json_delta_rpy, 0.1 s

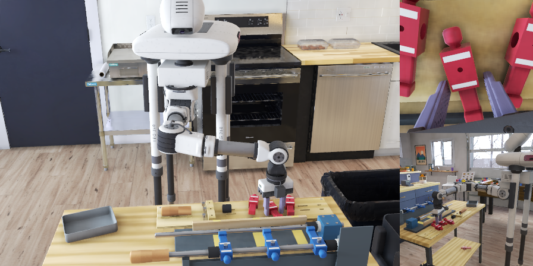R 618 383 846, 0 0 -100, -39 92 0, 45. Base. Camera 1898 308 1670, -91 -13 -39, -13 99 -2

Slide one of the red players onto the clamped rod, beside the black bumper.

{"arm": {"position": {"x": 0.9, "y": -0.5, "z": -0.1}, "rotation": {"roll": 0.0, "pitch": 0.0, "yaw": 0.2}, "grip": 0.22}}
